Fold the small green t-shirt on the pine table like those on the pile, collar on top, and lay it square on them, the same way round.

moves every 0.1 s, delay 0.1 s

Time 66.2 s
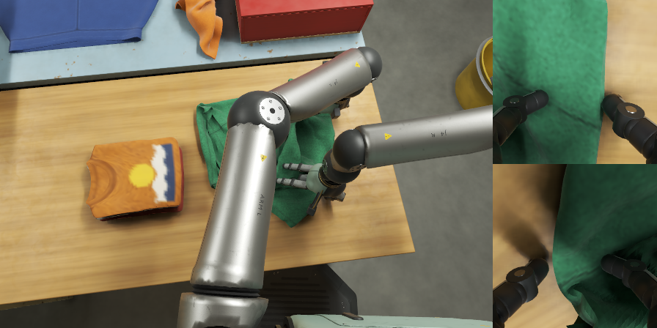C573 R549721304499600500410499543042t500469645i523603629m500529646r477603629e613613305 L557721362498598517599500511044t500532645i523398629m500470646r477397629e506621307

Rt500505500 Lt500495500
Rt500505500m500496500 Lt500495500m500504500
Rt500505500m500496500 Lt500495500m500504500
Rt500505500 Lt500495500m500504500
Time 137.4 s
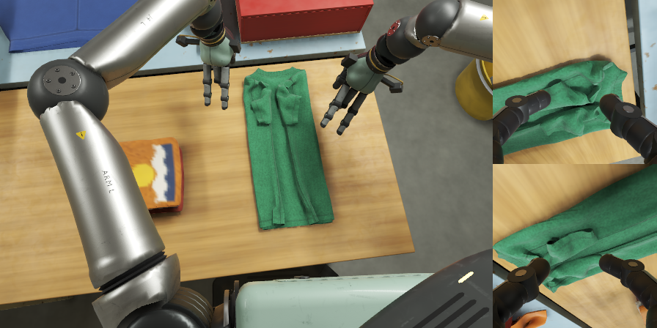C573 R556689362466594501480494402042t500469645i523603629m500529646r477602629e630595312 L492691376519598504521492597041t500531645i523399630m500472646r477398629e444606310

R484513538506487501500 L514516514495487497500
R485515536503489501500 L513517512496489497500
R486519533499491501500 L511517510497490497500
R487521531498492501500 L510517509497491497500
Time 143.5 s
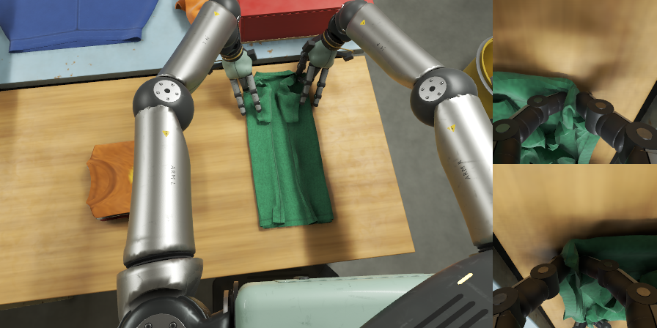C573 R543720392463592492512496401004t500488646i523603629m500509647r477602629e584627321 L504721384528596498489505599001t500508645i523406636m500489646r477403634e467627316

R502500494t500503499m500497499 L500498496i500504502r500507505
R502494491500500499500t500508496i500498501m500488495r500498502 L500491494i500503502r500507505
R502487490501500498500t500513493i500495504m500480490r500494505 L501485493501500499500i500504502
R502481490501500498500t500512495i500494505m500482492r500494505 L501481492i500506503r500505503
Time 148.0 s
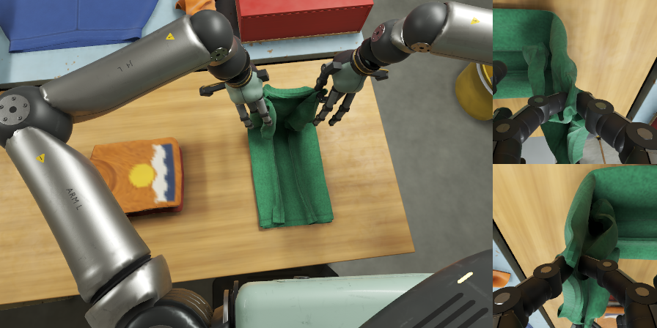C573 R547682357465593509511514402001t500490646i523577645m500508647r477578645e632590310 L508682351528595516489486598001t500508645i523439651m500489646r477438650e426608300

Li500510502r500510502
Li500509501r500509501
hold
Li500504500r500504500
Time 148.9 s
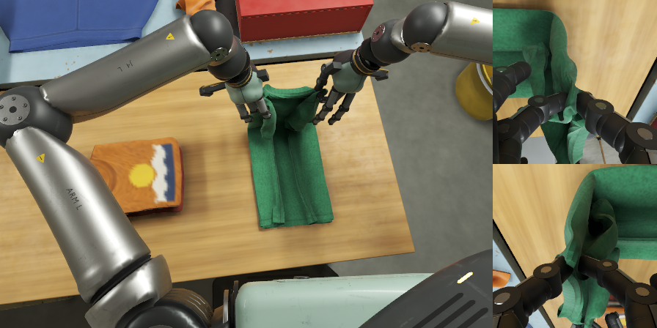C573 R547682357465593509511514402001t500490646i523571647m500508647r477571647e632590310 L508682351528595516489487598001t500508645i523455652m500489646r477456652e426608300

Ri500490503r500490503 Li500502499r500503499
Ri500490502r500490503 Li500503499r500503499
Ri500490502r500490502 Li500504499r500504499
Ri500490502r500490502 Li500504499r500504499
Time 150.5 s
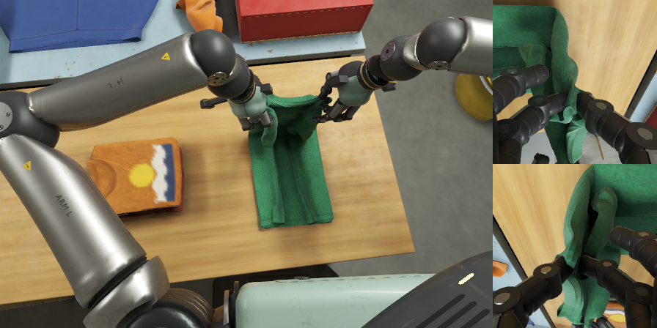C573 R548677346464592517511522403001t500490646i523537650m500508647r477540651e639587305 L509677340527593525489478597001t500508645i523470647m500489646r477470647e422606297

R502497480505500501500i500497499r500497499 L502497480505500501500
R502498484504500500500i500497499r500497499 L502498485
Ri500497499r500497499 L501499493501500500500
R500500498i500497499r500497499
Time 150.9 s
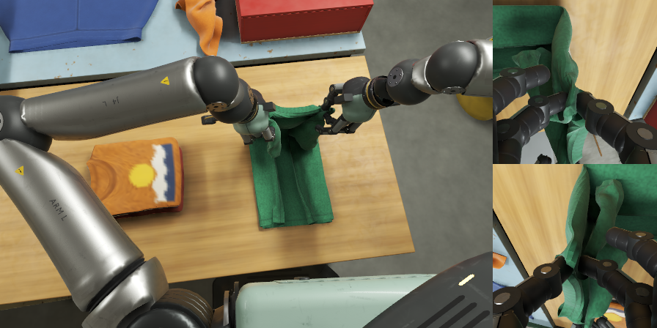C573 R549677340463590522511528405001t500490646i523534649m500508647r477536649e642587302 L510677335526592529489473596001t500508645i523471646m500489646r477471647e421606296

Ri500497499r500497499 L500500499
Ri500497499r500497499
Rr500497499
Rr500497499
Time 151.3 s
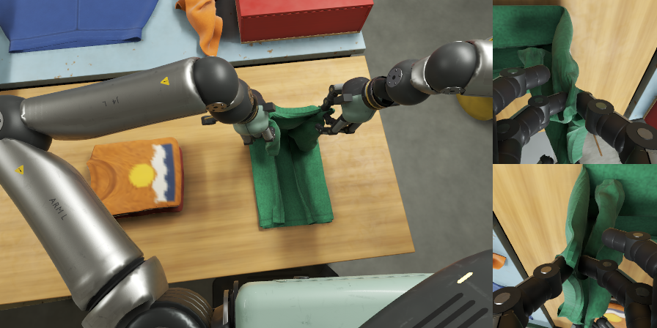C573 R549677341463591522511527404001t500490646i523530647m500508647r477533648e642587302 L509677335526592529489473596001t500508645i523471646m500489646r477471647e421606296

Ri500499499r500497499
hold
hold
hold
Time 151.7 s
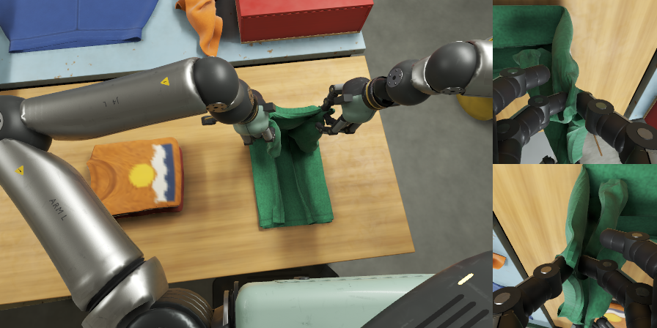C573 R549677341464591522511527404001t500490646i523529646m500508647r477530647e642587302 L509677335526592529489473596001t500508645i523471646m500489646r477471647e421606296

hold
hold
hold
L500499499501500500500
hold
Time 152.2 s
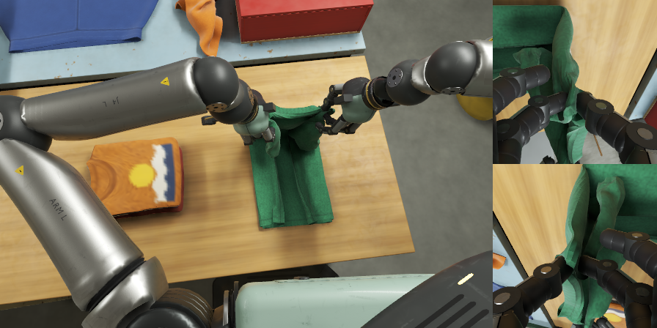C573 R549677341464591522511527404001t500490646i523529646m500508647r477530647e642587302 L510677335526592529489472596001t500508645i523471646m500489646r477471647e420606296

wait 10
R500499500 L500499500
R500499501 L500499501 B498500501
R500499502 L500499503 B496500501
R500499503 L500499503 B495499501
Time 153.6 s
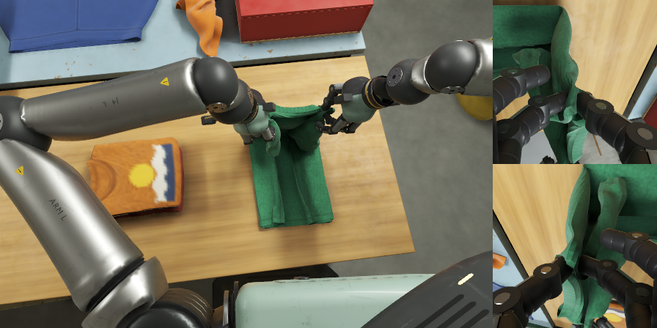C573 R549677341463591522511527404001t500490646i523529646m500508647r477530647e642587302 L509677335526592530489472595001t500508645i523471646m500489646r477471647e420606295

R500499504e498499501 L500499504500501500500 B495499501
R501499505e497498501 L500500506 B493499501
R500499507 L500500508 B492499501
R499499508 L500499507 B491499502
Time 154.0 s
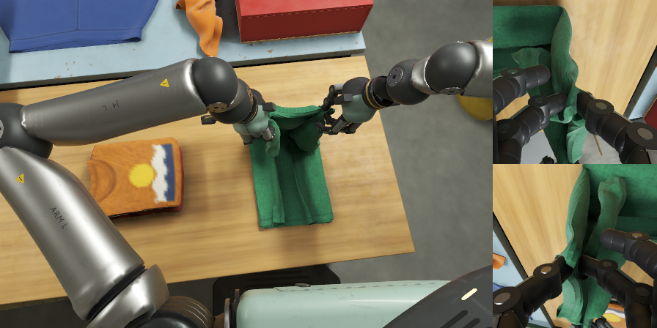C573 R549677341463591521511527404001t500490646i523529646m500508647r477530647e641587300 L509677335526592529489473596001t500508645i523471646m500489646r477471647e421607292

R500499509500501501500 L500499509 B490499502
R500499510 L500499510 B489499502
R500499510501501500500 L500499511 B488498502
R500499511 L500499512500501500500e504497503 B487498503
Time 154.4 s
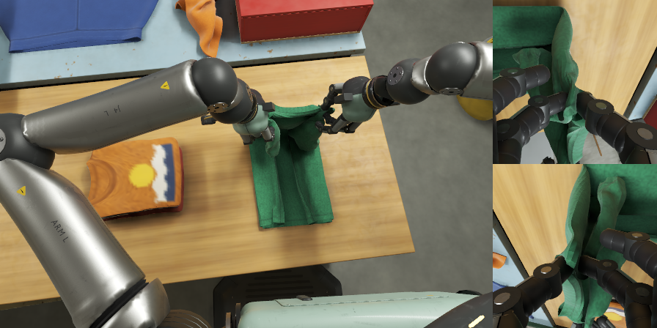C573 R549677341463590522511527404001t500490646i523529646m500508647r477530647e640588297 L509677335526592529489473596001t500508645i523471646m500489646r477471647e423607287

R501499512 L500499513 B487498503
R500499512 L500498513501501500500 B486498503
R500500513500501500500 L500500514 B485498503
R500499514 L500499515 B485498503
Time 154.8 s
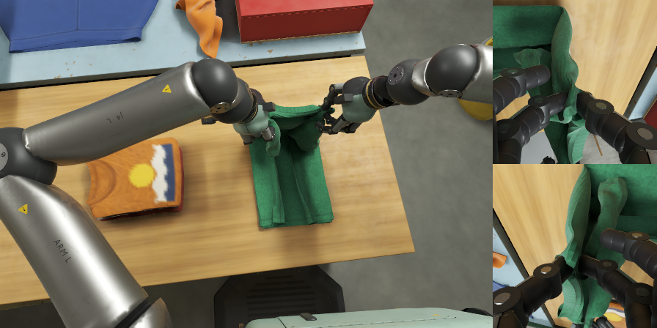C573 R549677341463590522511528405001t500490646i523529646m500508647r477530647e639588293 L509677335526592529489473596001t500508645i523471646m500489646r477471647e425606281

R500498514 L500498514 B485498503
R500499515 L500499516 B484498503
R500500515500501500500 L499500516500501500500 B483498503
R500500515 L499499515 B483498503
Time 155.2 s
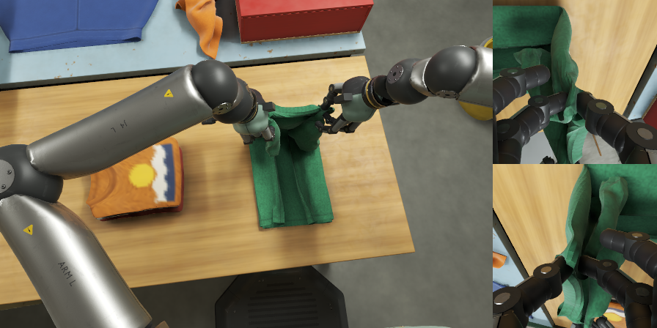C573 R549677341463590522511527404001t500490646i523529646m500508647r477530647e637589288 L509677335526592529489473595001t500508645i523471646m500489646r477471647e428606276

R500499515e491499504 L500499515 B483498504
R500498514501501500500 L500499516501501500500 B484498504
R500499515 L499499516 B484498503
R500500515500501500500 L500499516 B484498503
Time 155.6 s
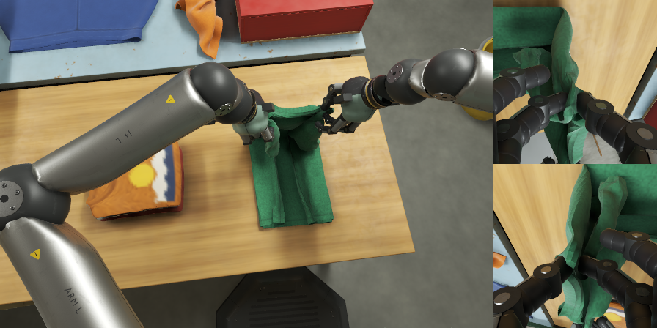C573 R548677341463590522511528405001t500490646i523529646m500508647r477530647e634589284 L509677335526592529489472596001t500508645i523471646m500489646r477471647e432607269

R501500514 L500499515 B484498503
R500499514 L500498514 B484498503
R500498513 L500498514500501500500 B485498503
R500499512500501500500 L500499514 B486498503
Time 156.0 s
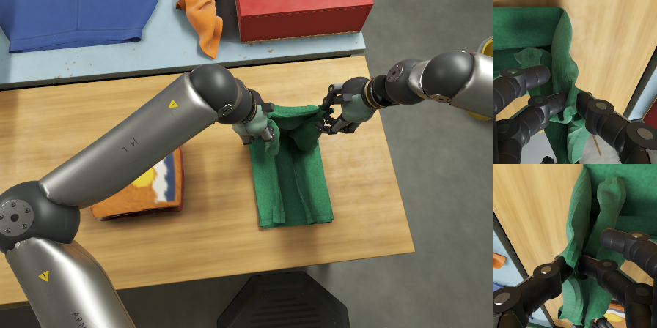C573 R548677341463590522511527404001t500490646i523529646m500508647r477530647e632590279 L509677335526592529489473596001t500508645i523471646m500489646r477471647e436606264

R500500513 L500499514 B486498503
R500499512 L500499512 B487498503
R500499511501501500500 L499499511 B487498502
R500499509 L500499510501501501500 B488499502
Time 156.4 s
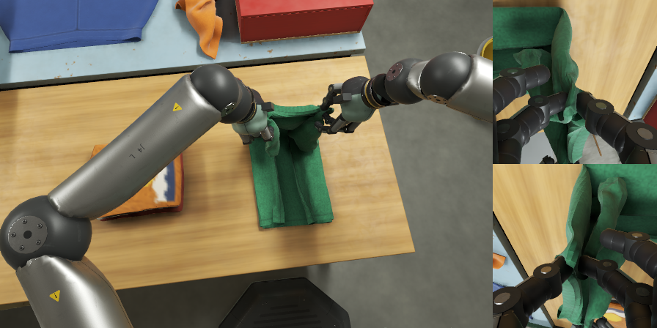C573 R548677341463590521511527404001t500490646i523529646m500508647r477530647e629591276 L509677335526592529489473596001t500508645i523471646m500489646r477471647e440606259

R500499509 L500499510 B489499502
R500498508 L499498509 B491499502
R500499508 L499499508 B492499502
R500500507 L500500507 B492499502
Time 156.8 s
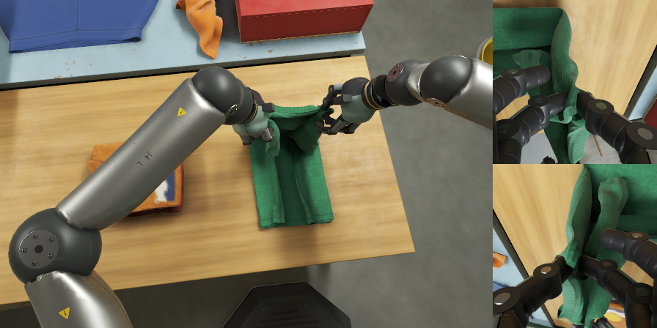C573 R548677341463590522511528405001t500490646i523529646m500508647r477530647e627591273 L509677335526592530489472595001t500508645i523471646m500489646r477471647e444606256

R500500505 L500499505 B493499501
R501499503 L501499503 B495499501
R501498502 L501498502 B496499501
R500499502500501500500 L500500502
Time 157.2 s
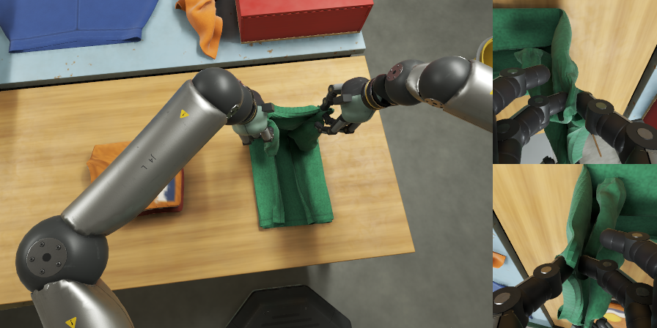C573 R548677341463590522511528405001t500490646i523529646m500508647r477530647e626592271 L509677335525592530489472595001t500508645i523471646m500489646r477471647e446606254

B499500500
hold
L499499499
hold
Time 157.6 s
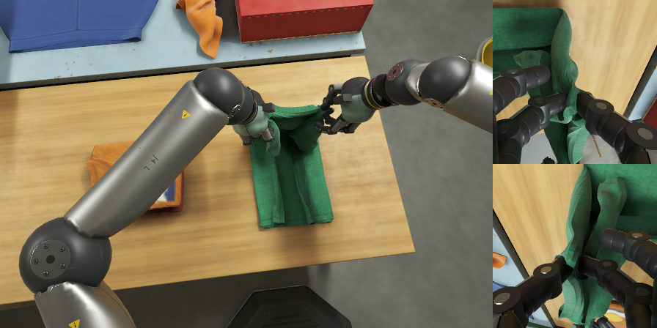C573 R548677341463590522511528405001t500490646i523529646m500508647r477530647e626592271 L509677335525592530489472595001t500508645i523471646m500489646r477471647e446606254

hold
hold
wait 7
R501501492503500500500 L502501492503500500500
R503503485505500501500 L503503485505500500500
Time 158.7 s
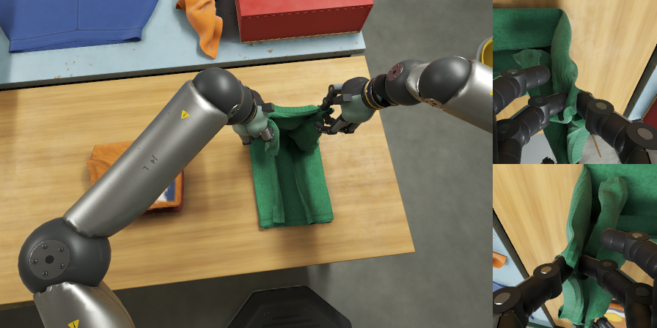C573 R548677341463590523511528405001t500490646i523529646m500508647r477530647e627592271 L509677335525592530489472595001t500508645i523471646m500489646r477471647e445606253

R504504481507500501500 L503504481507500501500
R504504480507500501500 L504505480507501501500
R504507479507500501500 L504507479508501501500
R503509479508500501500 L503509479508500501500
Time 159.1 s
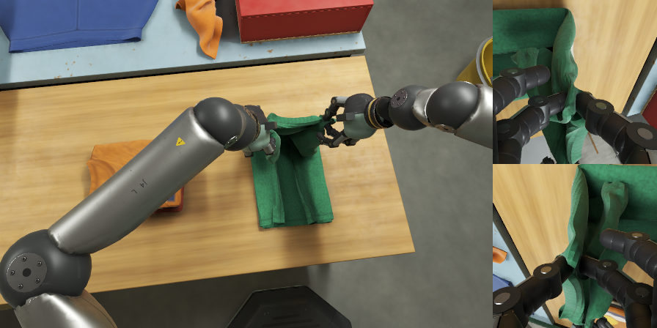C573 R550679333462587532510538408001t500490646i523529646m500508647r477530647e637593268 L511679327525588540490462592001t500508645i523471646m500489646r477471647e437610249

R503510478509500501500 L503510479509500500500
R503511477510500501500 L503511478510501501500
R503514478510500502500 L503514477510501501500
R503516479510500502500e510510497 L503516479510500501500
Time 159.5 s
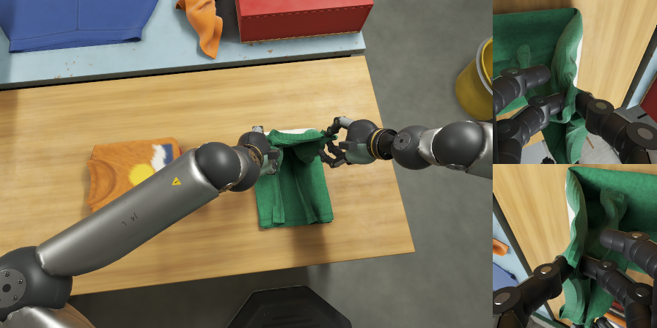C573 R551684325461582542510549413001t500490646i523529646m500508647r477530647e643596266 L512684319524583550491450586001t500508645i523471646m500489646r477470647e431613245

R503518479510500501500e509513498 L503518480510500501500
R502518479510500501500e508517499 L503519479510500501500
R502519480510500501500e508521499 L501519479510500501500
R500518480511500502500e510529498 L501518479510500501500
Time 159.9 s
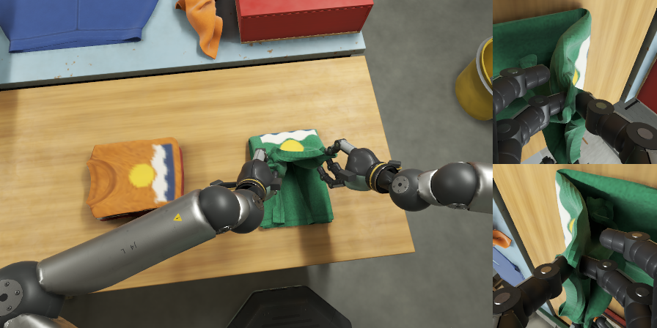C573 R552692315460573555509563423001t500490646i523529646m500508647r477530647e648604264 L513692309523574564492436577001t500508645i523471646m500490646r477470647e425622240

R500518479510500502500e513536496 L501518479510500501500
R501516479509500501500m500489495e512534494 L501516480509501501500
R501515480508500501500e510532493 L500516480509501501500
R500514481508500501500e509534492 L500514480508500501500
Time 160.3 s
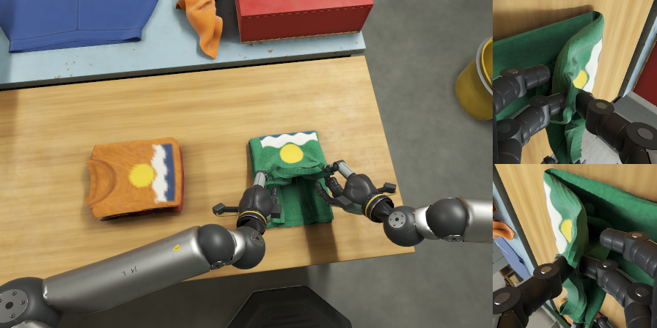C573 R552700307458564565508574433001t500490646i523529646m500508647r477530647e653618262 L513700301522565573493426567001t500508645i523471646m500490646r477470647e421631234

R500513482508500501500e507537491 L500514481507500500500
R500511484507500501500e505536490 L501512483507500500500e500517494
R500510486506500501500e502534491 L499510486507500501500e503523495
R500508488506500501500e500531492 L499509488506500501500e505525496
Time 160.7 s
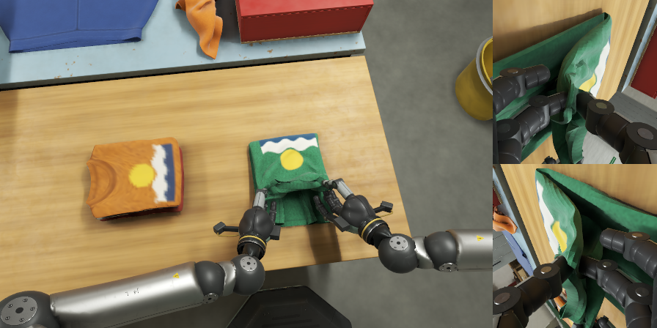C573 R552706300458557571507580440001t500490646i523529646m500508647r477530647e656633258 L513706293521557579494420560001t500508645i523471646m500490646r477470647e421638230

R500505492504500501500 L499504493504500500500e505517498
R500501497 L500500497
L500499500502500500500
hold
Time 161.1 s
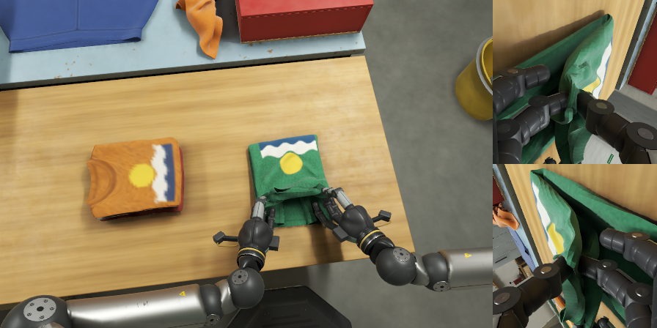C573 R552708297458553573506583444001t500490646i523529646m500508646r477530647e656638257 L513708291520554582494417556001t500508645i523471646m500490646r477470647e422643230

R500499499501500500500
hold
hold
R499501496502500501500e498510498 L502501496502500500500
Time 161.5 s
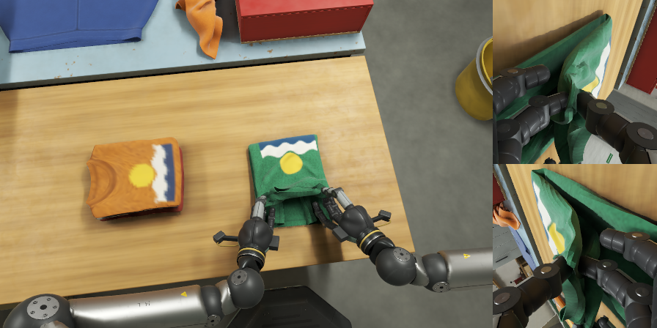C573 R552708297458553574506583444001t500490646i523529646m500508646r477530647e655638257 L513708291520553582494417555001t500508645i523471646m500490646r477470647e422643230

R500503492505500501500e496520496 L502503493505500500500e508516501
R500504490507500501500e493526495 L501504492507501501500e510524498
R501503490508500501500e492528494 L500503492508500501500e511525496
R502503490508500501500e492528491 L500503492508500501500e512526495
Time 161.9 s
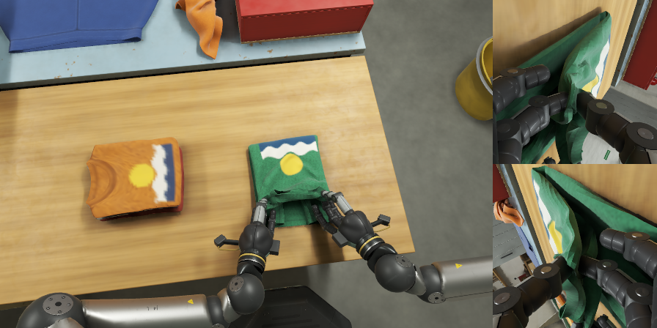C573 R552709294457547577506587450001t500490646i523529646m500508646r477530647e653648254 L513709289521547586495413549001t500508645i523471646m500490646r477470647e426652229

R502503490509500501500e492527490 L500503493508500501500e511525493
R501502491508501501500e494525489 L501502494508499501500e509524492
R501501493506501501500e496520490 L501501495507499501500e507519491
R501501496504500500500e498511494 L500501497e503510494
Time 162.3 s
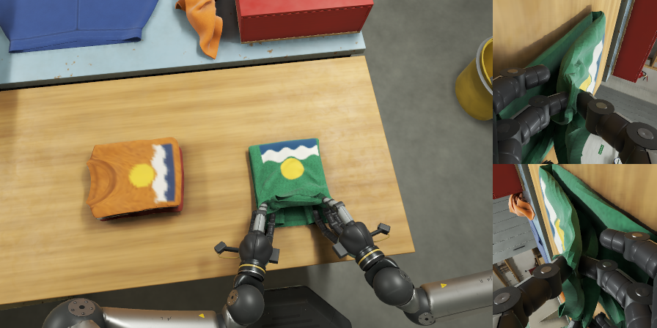C573 R553710291456537582504592460001t500490646i523529646m500508646r477530647e651658250 L513710287520538591496408539001t500508645i523471646m500490646r477470647e429661225

R500500498502500500500 L500500498
hold
hold
hold
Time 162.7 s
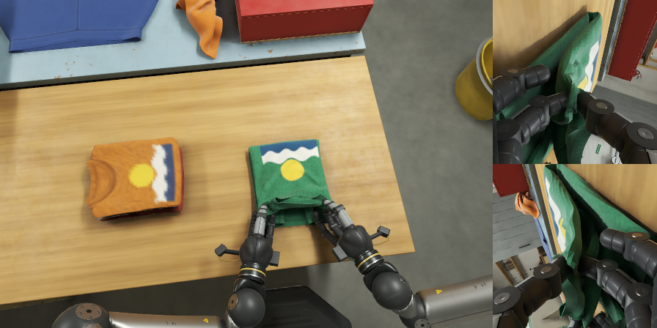C573 R553710290456535583504593463001t500490646i523529646m500508646r477530647e651660249 L513710286519536591496407537001t500508645i523471646m500490646r477470647e430662225

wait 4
Lt500505498
hold
Lt500506499
Lt500508500
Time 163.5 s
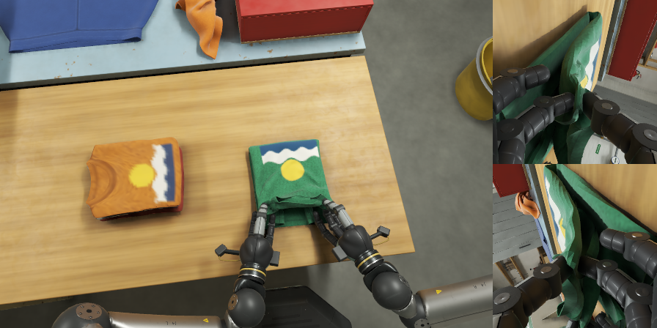C573 R553710290456535583504593463001t500490646i523529646m500508646r477530647e651660249 L513710286519536591496407537001t500517645i523471646m500498644r477470647e430662225

Lt500508500
Lt500508500
Lt500509499
Lt500509499
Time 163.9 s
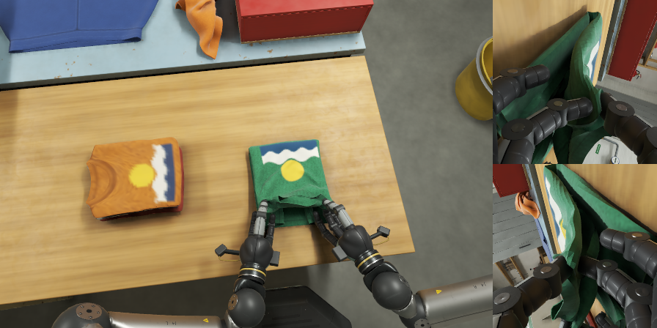C573 R553710290456535583504593463001t500490646i523529646m500508646r477530647e651660249 L513710286519536591496407537001t500528646i523471646m500509637r477470647e430662225

Lt500509499
Lt500508500
hold
Lt500503500
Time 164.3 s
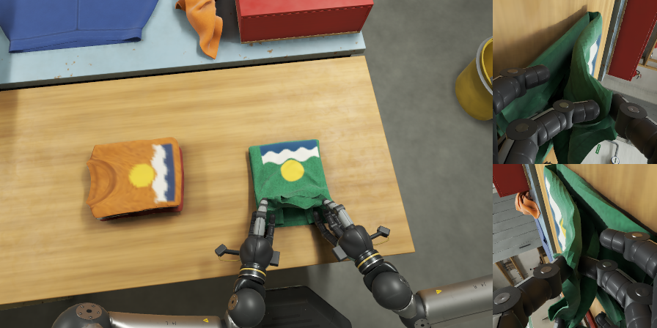C573 R553710290456535583504593463001t500490646i523529646m500508646r477530647e651660249 L513710286519536591496407537007t500537645i523471646m500512635r477470647e430662225

hold
Rt500495498
Rt500495499
Rt500494499
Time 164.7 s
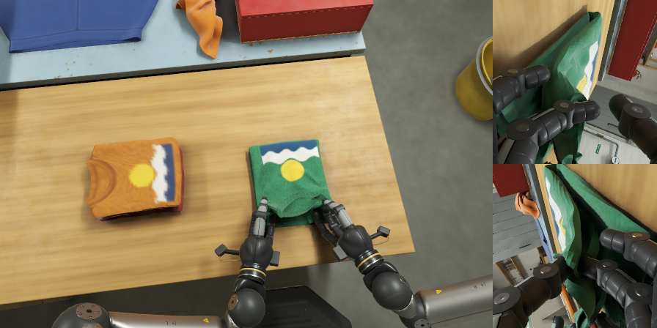C573 R553710290456535583504593463001t500487645i523529646m500506646r477530647e651660249 L513710286519536591496407537009t500539645i523471646m500512635r477470647e430662225

Rt500492500
Rt500491500
Rt500491500
Rt500490500
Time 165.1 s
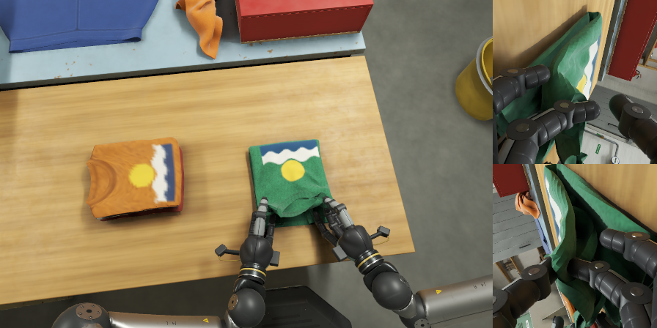C573 R553710290456535583504593463004t500477645i523529646m500499643r477530647e651660249 L513710286519536591496407537009t500539645i523471646m500512635r477470647e430662225

Rt500490500
Rt500490500
Rt500490500
hold
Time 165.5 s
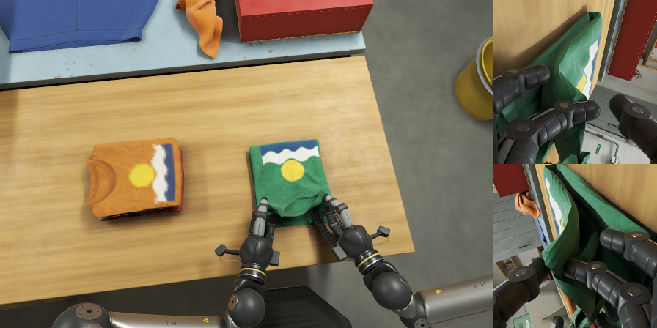C573 R553710290456535583504593463013t500467645i523529646m500498642r477530647e651660249 L513710286519536591496407537009t500539645i523471646m500512635r477470647e430662225

Rm500499500
hold
hold
hold
R501500494499500500500 L501500494
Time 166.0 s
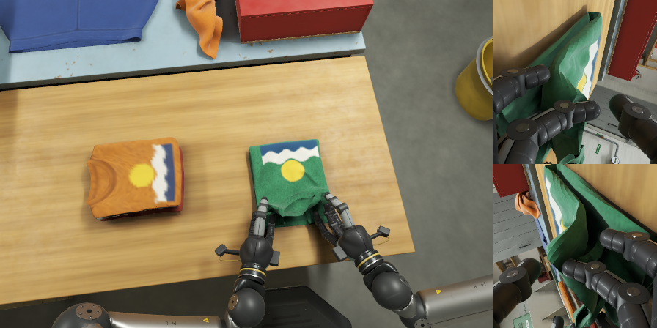C573 R553710290456535583504593463018t500461645i523529646m500497642r477530647e651660249 L513710286519536591496407537009t500539645i523471646m500512635r477470647e430662225

R501500490498500500500e504505493 L502500489499500500500e498506491
R502499488498500500500e506507490 L502499486498500500500e495509485
R502499486498500499500e506507489 L501499485497500500500e494510482
R503499485497500499500e508507487 L500499484497500499500e494509481
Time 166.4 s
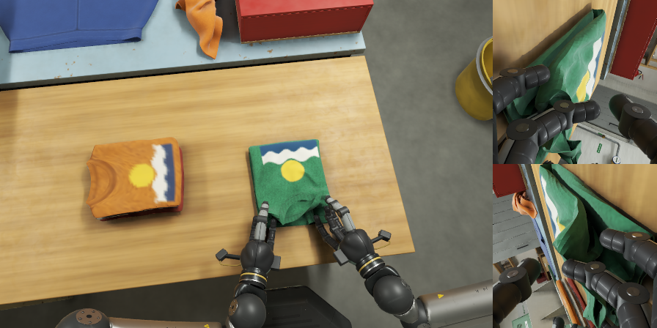C573 R553711286456538582504592460018t500461645i523529646m500497642r477530647e653662245 L514711282519538590496408539009t500539645i523471646m500512635r477470647e429666219

R504499484495500500500e510505486 L499499483496500499500e493507481
R506498483492500499500e512498490 L498498481492500499500e490502482
R507496483489500499500 L497497481488500499500e487493488
R508495486487500499500 L495496485487500498500
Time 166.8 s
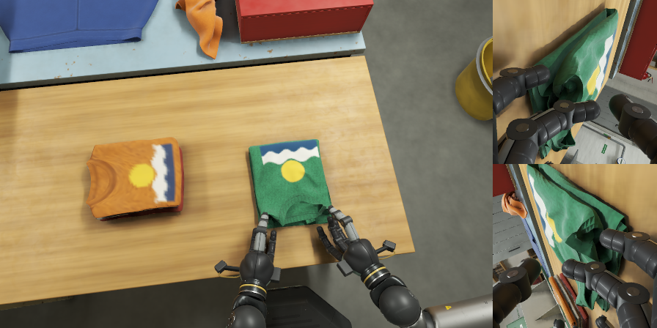C573 R555710279457546578506587451018t500461645i523529646m500497642r477530647e658661241 L513710274520547586495413549009t500539645i523471646m500512635r477470647e424667212

R508495491487500499500 L494495489487500498500
R508494495489499499500 L494494492489500499500
R506493496490499499500 L496492494491501499500
R506493496491500499500 L496492494492501499500
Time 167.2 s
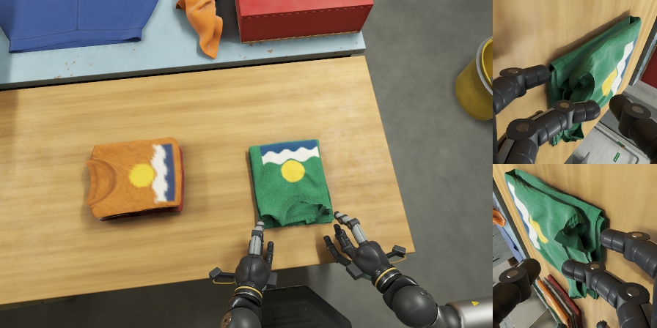C573 R559709276458560568507577437018t500461645i523529646m500497642r477530647e666648242 L511709270521561577493423563009t500539645i523471646m500512635r477470647e416655211

R505493496493500499500 L497493495492500498500
R505495496494499499500 L496494496493500499500
R505495497494499499500 L496495495494500499500
R506495498494500499500 L494496495494500499500
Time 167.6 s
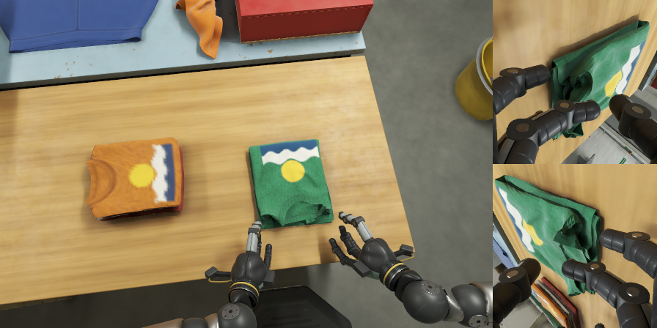C573 R561706275458567562508570429018t500461645i523529646m500497642r477530647e670636242 L509705269522568570492430571009t500539645i523471646m500512635r477470647e410642212

R504493497493499500500 L495494496493501499500
R506491498492499499500 L492492498492501499500
R509495499493500498500 L490494500493499500500
L493498500
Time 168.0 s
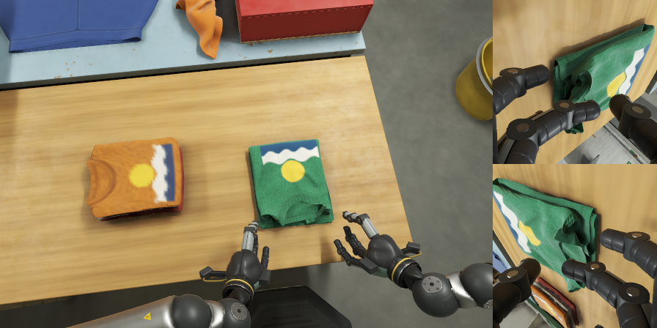C573 R564702275459573555509563423018t500461645i523529646m500497642r477530647e670627245 L506702268524574563491437577009t500539645i523471646m500512635r477470647e411633217

hold
hold
R500499499
hold
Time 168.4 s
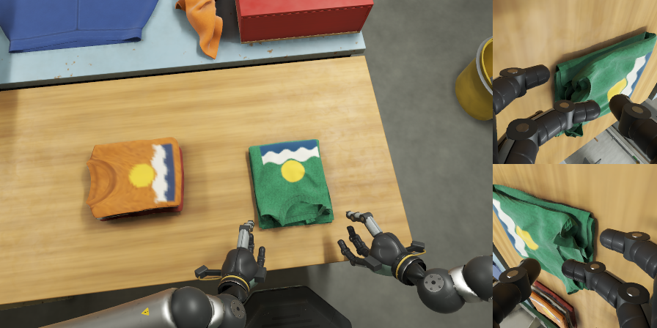C573 R564703275459574553509561422018t500461645i523529646m500497642r477530647e670626245 L505702268523575562491438578009t500539645i523471646m500512635r477470647e411633218

hold
hold
L501500499
hold
hold
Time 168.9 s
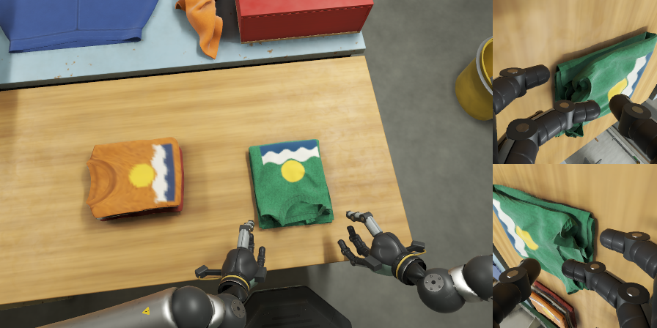C573 R564702275459574553509561422018t500461645i523529646m500497642r477530647e670626246 L505703268523575562491438578009t500539645i523471646m500512635r477470647e411633218

Lm500496500
Lm500492505
hold
Lm500492505
Lm500493503
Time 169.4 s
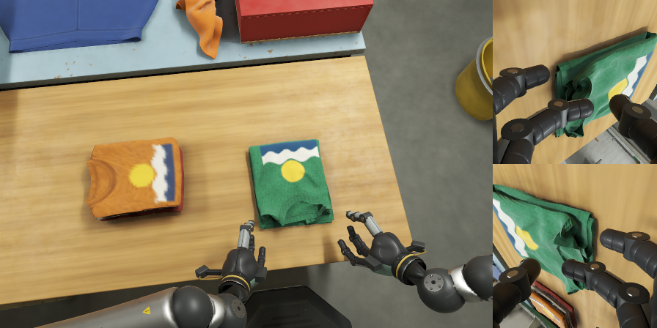C573 R564702275459574553509561422018t500461645i523529646m500497642r477530647e670626246 L505703268523575562491438578016t500539645i523471646m500506639r477470647e411633218

Lm500494503
Lm500494503
Lm500494502
Lm500494501
